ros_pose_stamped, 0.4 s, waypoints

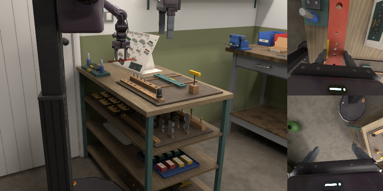R 339 -369 1237, 0 0 -100, 0 100 0, 110. L 263 553 953, -1 2 -100, 93 36 -1, 56. Base. Camera 95 -1373 1361, 16 93 -33, 99 -16 1
right_pose: {position: {x: 0.3390, y: -0.3688, z: 1.2366}, orientation: {x: 0.000, y: -1.000, z: 0.000, w: 0.001}}
right_gripper: {position: 0.1100}
left_pose: {position: {x: 0.2633, y: 0.5533, z: 0.9526}, orientation: {x: -0.565, y: -0.825, z: -0.003, w: 0.011}}
left_gripper: {position: 0.0560}
base: {forward: 0.0000, left: 0.0000, turn_left: 0.000}

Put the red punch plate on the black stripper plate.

right_pose: {position: {x: 0.3388, y: -0.3697, z: 1.2364}, orientation: {x: 0.000, y: -1.000, z: 0.000, w: 0.001}}
left_pose: {position: {x: 0.1490, y: 0.6503, z: 0.9740}, orientation: {x: -0.566, y: -0.825, z: -0.002, w: 0.007}}
left_gripper: {position: 0.0460}
